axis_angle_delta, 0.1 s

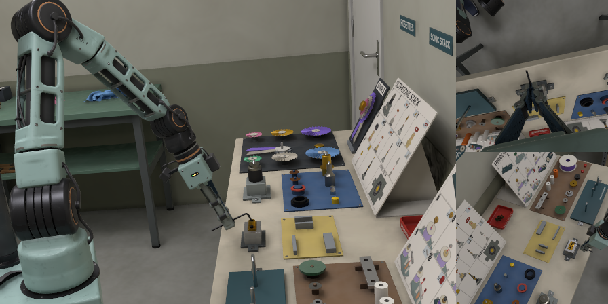R 416 189 55, 37 -13 -92, 28 96 -2, 2. Base. Camera 131 -1048 646, 23 92 -31, 96 -27 -10

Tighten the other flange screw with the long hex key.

position: -0.3 -1.4 1.7; rotation: -0.23 0.37 0.90 15.9; gripper: 0.0
base: 0.0 0.0 0.0
